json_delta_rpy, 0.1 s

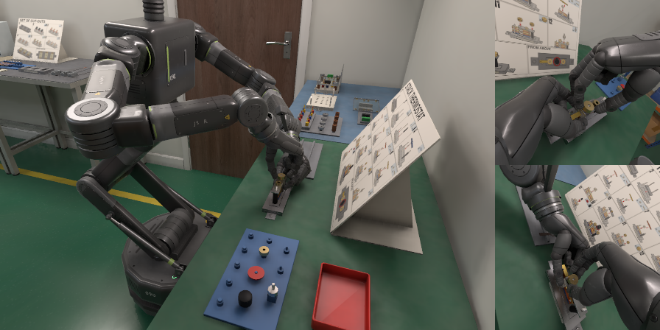R 510 -270 69, -1 0 -100, 77 64 -1, 21, tips 15 28 124, 24 64 125, 7 65 125, -9 40 64, -21 39 58. L 513 -266 34, -32 -82 -47, -93 36 0, 6, tips 15 -32 124, 16 -61 125, 7 -44 65, -10 -42 57, -21 -41 52. Base. Camera 628 -962 491, -25 83 -50, 95 30 1

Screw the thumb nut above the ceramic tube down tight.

{"right": {"position": {"x": 0.5, "y": 0.3, "z": -0.7}, "rotation": {"roll": 0.1, "pitch": 0.0, "yaw": 3.0}, "grip": 0.13, "thumb": {"thumb_x": 0.0, "thumb_y": 2.4, "thumb_z": 0.0}, "index": {"index_x": 0.0, "index_y": -2.9, "index_z": 0.0}, "middle": {"middle_x": 0.0, "middle_y": -2.8, "middle_z": 0.1}}, "left": {"grip": 0.00}}
